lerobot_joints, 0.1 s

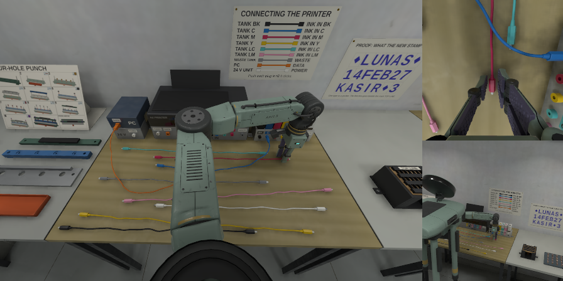R joints -13 91 89 92 -91 -90 13, 690 -301 23, 0 0 -100, 100 -3 0, 19. Torso joints 618. Base. Head 0 45. Camera 237 0 570, 71 0 -71, 0 -100 0
{"j1.pos": -12.8, "j2.pos": 91.3, "j3.pos": 89.5, "j4.pos": 91.5, "j5.pos": -91.3, "j6.pos": -90.5, "j7.pos": 13.0, "grip.pos": 16, "t1.pos": 618.0, "forward.pos": 0.0, "left.pos": 0.0, "turn_left.pos": 0.0, "pan.pos": 0.0, "tilt.pos": 45.1}

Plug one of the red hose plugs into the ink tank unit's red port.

{"j1.pos": -12.9, "j2.pos": 90.8, "j3.pos": 89.9, "j4.pos": 91.6, "j5.pos": -90.7, "j6.pos": -90.1, "j7.pos": 12.9, "grip.pos": 14, "t1.pos": 618.0, "forward.pos": 0.0, "left.pos": 0.0, "turn_left.pos": 0.0, "pan.pos": 0.0, "tilt.pos": 45.1}
